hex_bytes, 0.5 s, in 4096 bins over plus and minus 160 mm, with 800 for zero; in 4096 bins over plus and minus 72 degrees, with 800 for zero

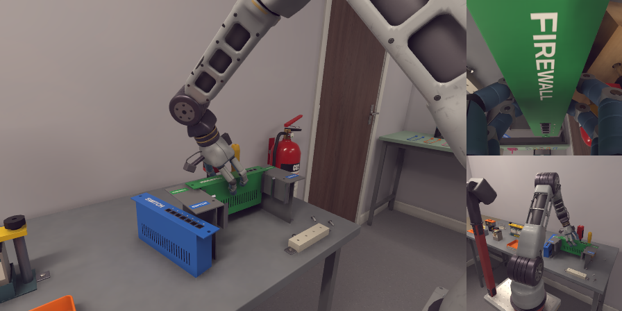R 3 263 657, 39 87 31, -63 0 78, 36, tips 18 -26 146, 18 26 147, -18 26 146, -18 -25 146. Base. Camera 377, 1 27 96, 100 -3 0

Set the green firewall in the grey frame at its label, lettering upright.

8127F9849800800800B4C8016BE87B8009D68CD8009BB8BD8006438C3800800800
